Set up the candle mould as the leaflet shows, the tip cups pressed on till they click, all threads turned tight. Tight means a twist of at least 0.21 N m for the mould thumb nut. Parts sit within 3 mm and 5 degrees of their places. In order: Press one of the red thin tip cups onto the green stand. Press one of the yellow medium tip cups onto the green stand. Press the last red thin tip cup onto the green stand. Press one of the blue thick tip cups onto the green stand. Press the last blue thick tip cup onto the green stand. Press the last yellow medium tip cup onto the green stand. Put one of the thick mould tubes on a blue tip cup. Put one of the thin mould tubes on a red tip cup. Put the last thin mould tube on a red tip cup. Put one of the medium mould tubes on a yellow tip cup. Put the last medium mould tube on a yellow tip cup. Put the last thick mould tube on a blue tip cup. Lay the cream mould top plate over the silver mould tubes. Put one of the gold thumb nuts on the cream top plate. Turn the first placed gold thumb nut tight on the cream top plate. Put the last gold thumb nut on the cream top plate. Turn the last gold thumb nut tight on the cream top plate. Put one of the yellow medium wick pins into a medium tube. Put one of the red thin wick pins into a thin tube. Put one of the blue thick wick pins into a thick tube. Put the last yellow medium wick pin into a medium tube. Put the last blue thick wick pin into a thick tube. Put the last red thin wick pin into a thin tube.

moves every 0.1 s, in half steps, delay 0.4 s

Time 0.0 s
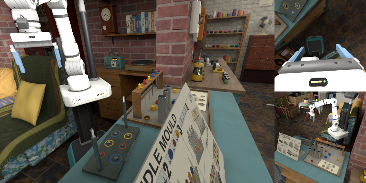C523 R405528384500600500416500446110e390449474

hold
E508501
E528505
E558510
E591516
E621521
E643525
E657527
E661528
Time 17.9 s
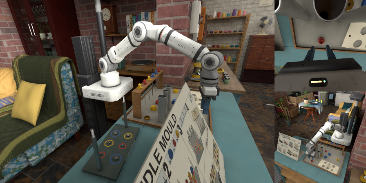C523 R572589392500600500525500597039e507497450

R500514500
R500504500
hold
R500500500500500500461
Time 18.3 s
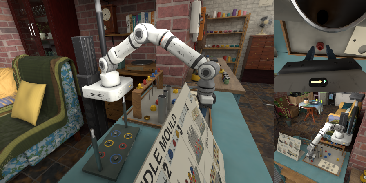C523 R572599393500600500525500597039e509500449

hold
hold
hold
hold
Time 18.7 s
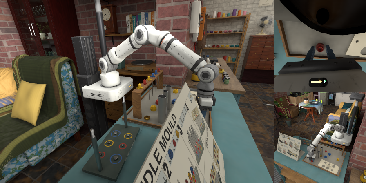C523 R572600393500600500525500597039e509501449

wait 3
R499474501
R499446501
R499416501
R497400500
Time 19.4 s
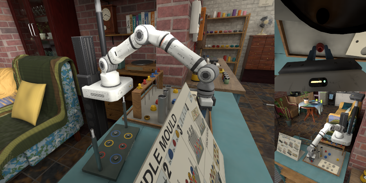C523 R572601393500600500525500597028e509501449

R496390499
R489390501
R470398500
R449408499
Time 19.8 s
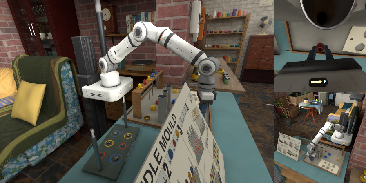C523 R572588393500600500525500597028e506494451

R422432499
R404456499
R395480499
R391494498
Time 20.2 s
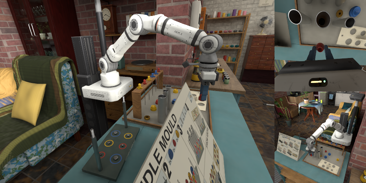C523 R568566393500600500525500597028e499484455

R389504494
R390506487
R393506478
R395506469
